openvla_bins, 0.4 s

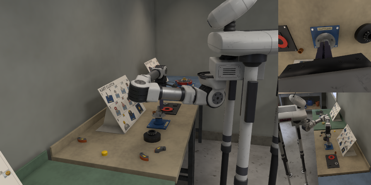R 138 87 1422, 5 96 26, -16 27 -95, 4. Base. Camera 584, -4 -96 -26

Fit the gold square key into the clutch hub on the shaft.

127 131 127 129 158 136 1 128 128 128
